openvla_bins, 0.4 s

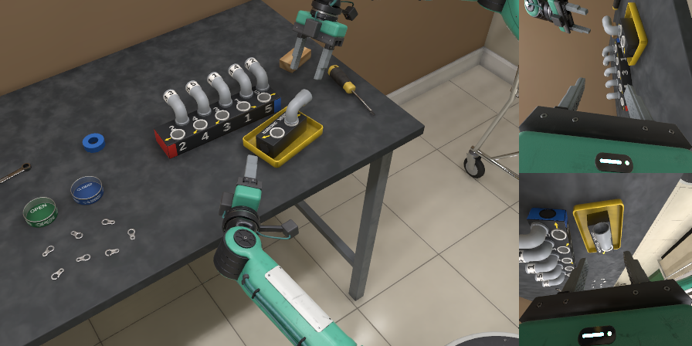R 110 -241 1349, -28 89 37, 77 43 -48, 58. L -22 4 1171, 8 -65 76, -20 73 65, 66. Camera 1002, -2 -68 -74

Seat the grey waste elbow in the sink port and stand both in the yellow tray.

done
